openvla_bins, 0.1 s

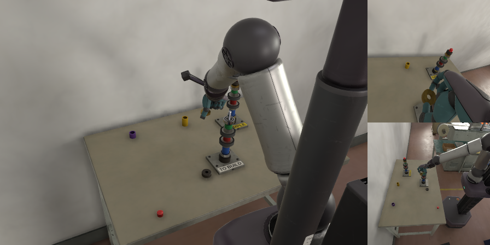R 78 -31 1118, -21 76 61, 33 -53 78, 18, tips 17 24 107, 17 68 108, 6 45 63, -10 43 56, -22 42 50. Camera 1605, 1 -82 -57

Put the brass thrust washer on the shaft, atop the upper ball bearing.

142 126 128 127 137 132 7 128 128 128 128 128 128 128 128 128 128 128 128 128 128 128
